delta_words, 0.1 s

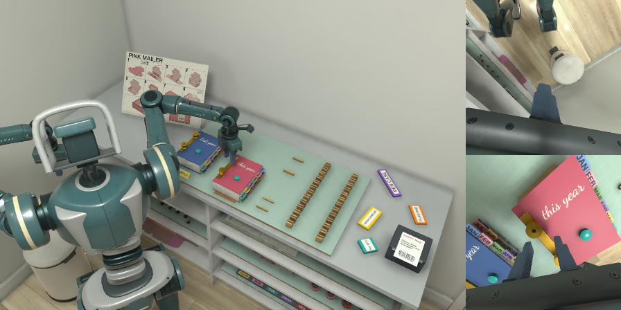R -6 1122 1159, 0 100 -1, 51 -1 -86, 35. L -642 1078 1033, 0 100 0, -99 0 -14, 0. Base. Camera 1233, 0 69 72, 100 -1 0

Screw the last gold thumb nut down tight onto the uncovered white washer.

R right 12 down 1 away 17 ccw 5
